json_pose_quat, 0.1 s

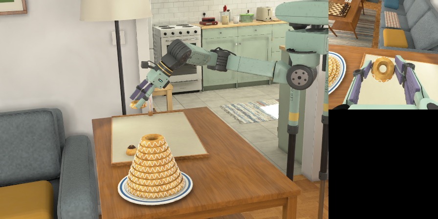R 899 -199 216, 61 -30 -73, -30 -94 14, 59. Base. Camera 1523 1100 614, -47 -83 -29, -86 51 -5
{"arm": {"position": [0.899, -0.199, 0.216], "rotation": [0.119, 0.923, -0.118, 0.345], "gripper": 0.059}, "base": [0.000, 0.000, 0.000]}

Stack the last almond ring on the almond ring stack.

{"arm": {"position": [0.916, -0.147, 0.226], "rotation": [0.098, 0.927, -0.076, 0.353], "gripper": 0.056}}
